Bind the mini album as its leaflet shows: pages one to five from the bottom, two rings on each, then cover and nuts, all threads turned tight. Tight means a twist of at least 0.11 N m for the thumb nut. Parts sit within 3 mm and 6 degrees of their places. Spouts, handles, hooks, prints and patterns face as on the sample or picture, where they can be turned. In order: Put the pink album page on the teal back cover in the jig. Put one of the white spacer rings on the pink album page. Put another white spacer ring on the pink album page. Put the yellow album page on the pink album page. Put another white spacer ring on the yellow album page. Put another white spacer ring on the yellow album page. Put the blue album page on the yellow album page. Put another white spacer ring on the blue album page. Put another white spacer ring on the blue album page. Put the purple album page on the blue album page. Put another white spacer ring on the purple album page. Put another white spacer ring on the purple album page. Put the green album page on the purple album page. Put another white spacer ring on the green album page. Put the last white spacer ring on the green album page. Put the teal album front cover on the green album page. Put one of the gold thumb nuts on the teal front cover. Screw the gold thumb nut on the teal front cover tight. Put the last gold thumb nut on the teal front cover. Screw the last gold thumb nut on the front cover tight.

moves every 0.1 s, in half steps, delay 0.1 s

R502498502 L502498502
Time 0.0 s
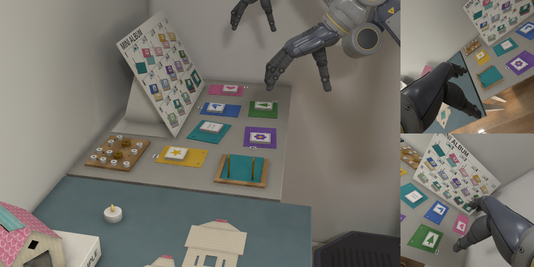C527 R537585590500600500402500521096t515488623i521606624m504606625r487607622l472604602e610588563 L549586476500600500598500479096t515512623i521394624m504394625r487393622l472396602e622590444

R502500502
R507504505
R512508513502502500500
R515512520506502499500e510516519
R519518526508502497500e516522528
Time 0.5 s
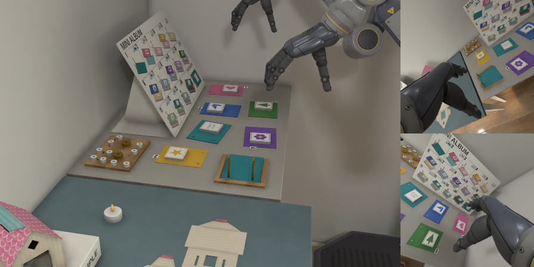C527 R538586592501600501402500521096t515488623i521606624m504606625r487607622l472604602e612590565 L549586476500600500598500480096t515512623i521394624m504394625r487393622l472396602e622590444

R528526531507502495500e522524534
R534530534507502495500e531528536
R541534537509502495500e537530542
R547540538511502493500e546530545
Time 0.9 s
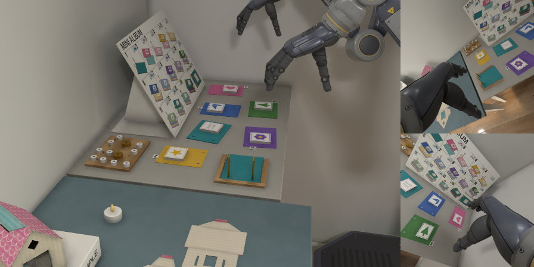C527 R544592598504600508403502523096t515488623i521606624m504606625r487607622l472604602e619596573 L549586476500600500598500479096t515512623i521394624m504394625r487393622l472396602e622590444

R555544539511502491500e554530546
R565546538509500489500e562528545
R573550533506500487500e570524544
R580552528506500483500e578518543
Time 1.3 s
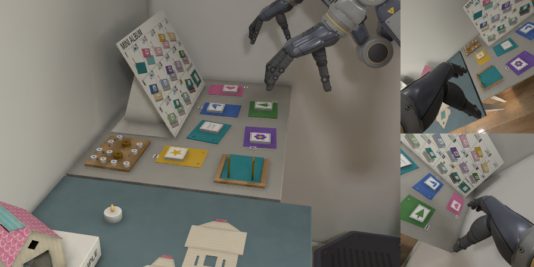C527 R557602607512598515403508524096t515488623i521606624m504606625r487607622l472604602e633603583 L549586476500600500598500480096t515512623i521394624m504394625r487393622l472396602e622590444

R588552523506500481500e585512538
R595552514502498482500e591508531
R599550506498498480500e594502525
R605546499495498478500e595492516
